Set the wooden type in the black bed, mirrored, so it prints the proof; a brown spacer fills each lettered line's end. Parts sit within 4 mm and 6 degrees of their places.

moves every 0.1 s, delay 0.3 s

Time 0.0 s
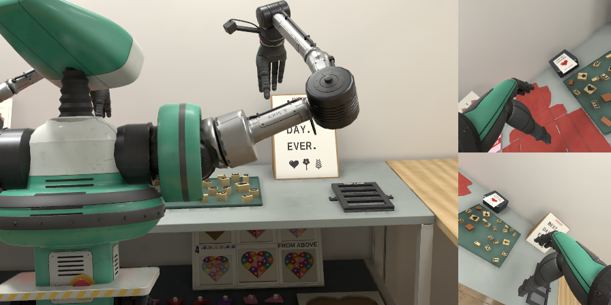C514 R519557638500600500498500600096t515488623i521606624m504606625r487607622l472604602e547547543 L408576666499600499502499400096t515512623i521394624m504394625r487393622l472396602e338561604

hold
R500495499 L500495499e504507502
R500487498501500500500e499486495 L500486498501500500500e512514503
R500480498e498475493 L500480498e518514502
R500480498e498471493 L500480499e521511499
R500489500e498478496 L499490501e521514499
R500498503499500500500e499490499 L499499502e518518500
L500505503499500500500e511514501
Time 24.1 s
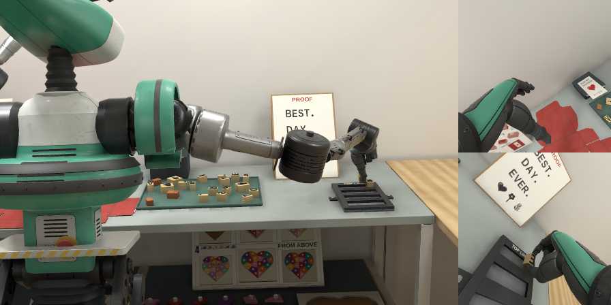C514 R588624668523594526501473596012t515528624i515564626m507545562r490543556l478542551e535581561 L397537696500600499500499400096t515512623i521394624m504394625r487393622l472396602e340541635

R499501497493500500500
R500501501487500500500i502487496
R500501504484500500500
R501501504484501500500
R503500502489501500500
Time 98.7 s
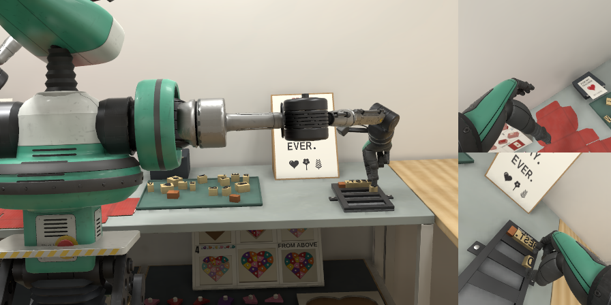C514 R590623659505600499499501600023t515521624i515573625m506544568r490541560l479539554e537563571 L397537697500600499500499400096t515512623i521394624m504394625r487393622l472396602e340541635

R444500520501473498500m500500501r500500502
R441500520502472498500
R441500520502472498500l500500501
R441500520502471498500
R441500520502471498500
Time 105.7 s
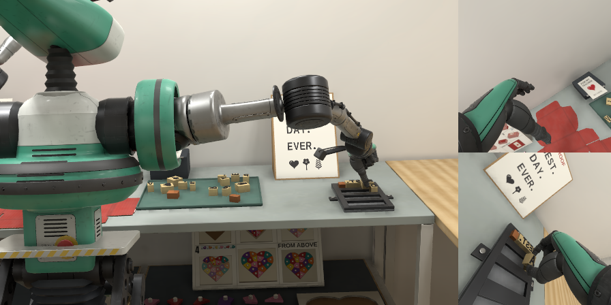C514 R585626658532592522502477597012t515528624i516564625m506545562r490543556l478542550e536551555 L397537697500600499500499400096t515512623i521394624m504394625r487393622l472396602e340541635

R499500498493500500500
R499500503487499500500
R499501506484499500500
R500501506484500500500
R502500504490501500500
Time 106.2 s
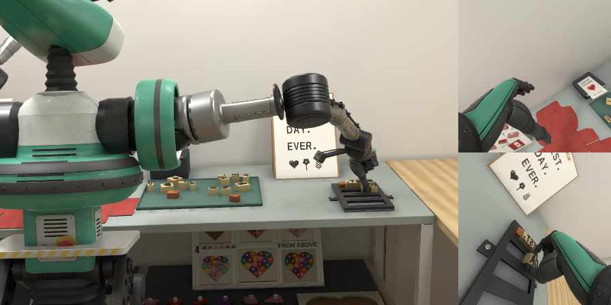C514 R585628657533593516501483598012t515529624i516565625m506545562r490543556l478542550e536551557 L397537696500600499500499400096t515512623i521394624m504394625r487393622l472396602e340541635

R503500502
R503500501500500501500
R503500501
hold
hold
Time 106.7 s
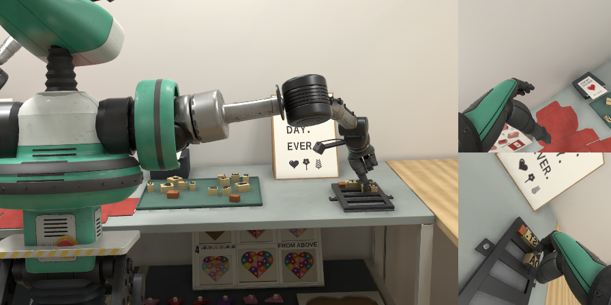C514 R586629658533594499502501600012t515529624i516565625m506545562r490543556l478542550e537552564 L397537697500600499500499400096t515512623i521394624m504394625r487393622l472396602e340541635

hold
R500500500t501505499i500495499
Rt500501500i500501500
R500500500500500501500t500499500
R500499500t500499500i500502500
R500499500500500500500t500498500i500502500
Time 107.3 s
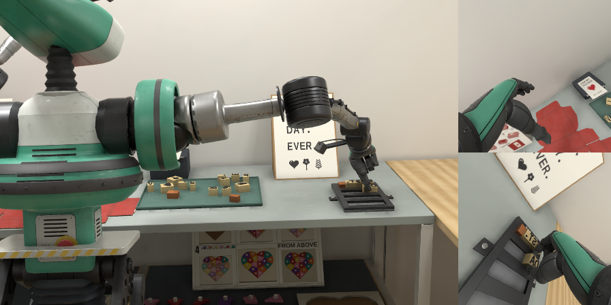C514 R587629658532595499501501600013t515528624i515565625m506545562r490543556l478542550e537553565 L397537696500600499500499400096t515512623i521394624m504394625r487393622l472396602e340541635

R500497499t500498500i500503500
R499492498t500495500i500505500m500499504r500498504l500499503
R497486499500499500500t500495500i500505500m500499506r500499503
R490479502500496501500m500500506r500498506l501498506
R481476506500491502500m500500506r500499504l500499503
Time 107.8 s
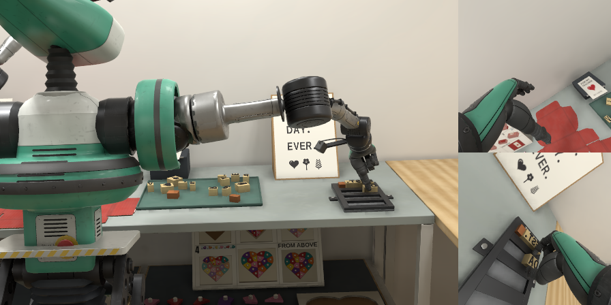C514 R587628658532595499501501600017t515525624i516569625m506545563r490543556l478542551e537553564 L397537697500600499500499400096t515512623i521394624m504394625r487393622l472396602e340541635

R469483511500484503500i499501500m500499505r500500504
R457494516499477504500m500499504r500500502l500500502
R448500519498471505500r500500502
R443501520498467506500r500500502
R441501521498465506500m500500501r500500502l500500502
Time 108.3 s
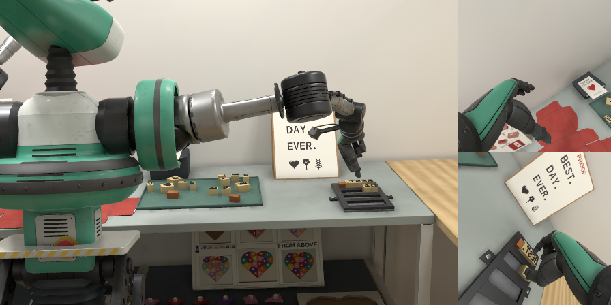C514 R576619661529596504484500599023t515521624i515573625m506544572r490541563l478540556e536550562 L397537696500600499500499400096t515512623i521394624m504394625r487393622l472396602e340541635

R440501521497465506500r500499501
R439501521496465505500r500499501l501500501
R440501521495464504500
R440501521494465504500l501499500
R440501521494465504500
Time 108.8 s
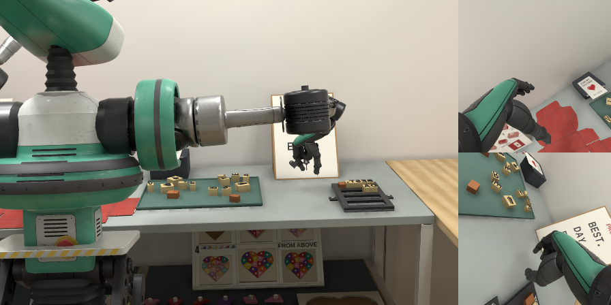C514 R545619671514598513430500571023t515521624i515574625m507543574r490541566l478540559e537558568 L397537696500600499500499400096t515512623i521394624m504394625r487393622l472396602e340541635

R440500521494465503500
R440500521494466502500e474519558
R442500520494467500500e469511557
R447499518495469499500e466505553
R457502515495474499500
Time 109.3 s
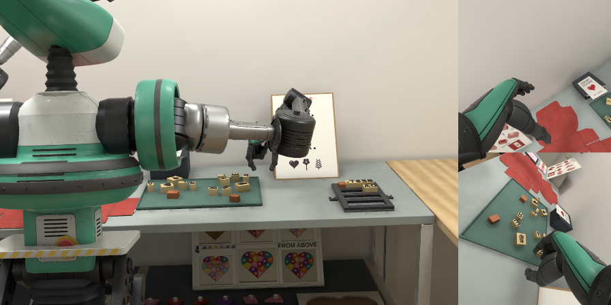C514 R513619681501600509401500514023t515521624i515574625m507543574r490540566l479539559e531575592 L397537697500600499500499400096t515512623i521394624m504394625r487393622l472396602e340541635

R467505511496480499500
R478508507498486500500
R488508504499491500500
R495505501
hold
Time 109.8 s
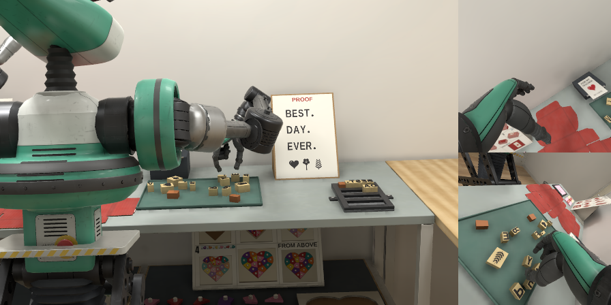C514 R489621689500600500406500466023t515521624i515574625m507543574r490540566l479539559e514578617 L396537697500600499500499400096t515512623i521394624m504394625r487393622l472396602e340541635

R501500500500500500500
R501500500
hold
hold
hold
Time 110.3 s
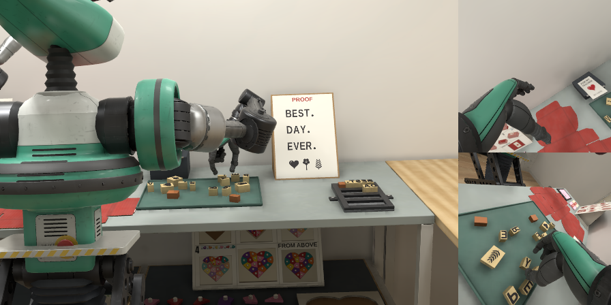C514 R488622689500600499408500461023t515521624i515574625m507543574r490540566l479539559e510578620 L397537696500600499500499400096t515512623i521394624m504394625r487393622l472396602e340541635

R500508500t500504500i500495500
R500516501500500499500t500510500i500490500
R500516501t500503500i501497500r500500499
R500511500t500499500i501500500r499500500
R500505500501500500500t500502500i500496500
R500501500t500503500i499497500r500500501
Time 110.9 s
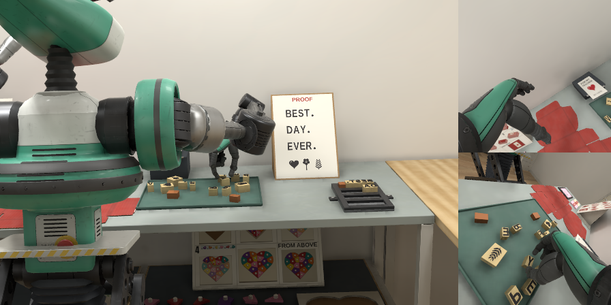C514 R488627689501600499408500461014t515527624i515567625m507543574r490540566l479539559e509580621 L397537697500600499500499400096t515512623i521394624m504394625r487393622l472396602e340541635

Ri500496500r501500500
R500498499t500501500
R500492500t500505499i501493498m500500498r500500498l500501499
R500485500t501510498i502490497m500500497r500500497l500500497
R501480499t501512497i501489497m500500497r500500497l501500497
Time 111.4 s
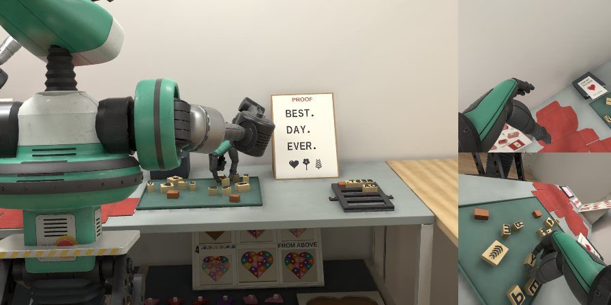C514 R488629690501600500408501461013t515527624i515566625m507543574r490540566l479539559e509581620 L397537697500600499500499400096t515512623i521394624m504394625r487393622l472396602e340541635

R504477498t501512497m500500497r500500497l501500497
R510473496500505501500t501512497m500500497r500500497
R518470493499511502500i502489497m500500497r500500497l500500498
R527472489499517503500m500500497r500500497l500500498e523490479
R535477487500523503500
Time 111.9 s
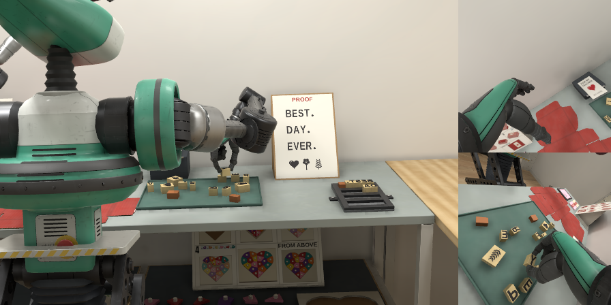C514 R488621689501600500408501461011t515528624i515564625m507544571r491540563l479539556e510578620 L397537697500600499500499400096t515512623i521394624m504394625r487393622l472396602e340541635

R541486485500529504500m500500497r499501497l500501498
R544495483501533504500
R545499482502534504500m500500497
R545499482502534504500m500501498r500501499l500501499
R545499483502534504500
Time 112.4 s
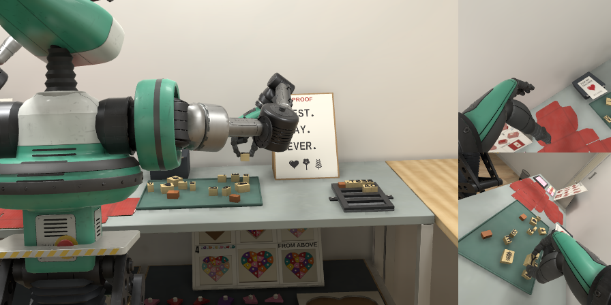C514 R506609683495600501400495502011t515528624i516564625m507544566r490540558l479540553e523574608 L397537697500600499500499400096t515512623i521394624m504394625r487393622l472396602e340541635

R545499483503534504500
R544499482504534503500r500502499l500501499
R544499482504534502500
R544499482504534501500
R545499482505534501500e497467465
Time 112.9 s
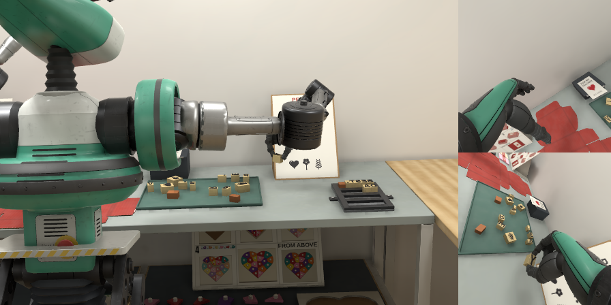C514 R530609675491599509421487560012t515528624i516564625m507545563r490541557l478541551e536568581 L397537697500600499500499400096t515512623i521394624m504394625r487393622l472396602e340541635

R544499482505533501500
R544499482505531500500
R543500482504526500500
R543502483503521500500
R541512484502514499500
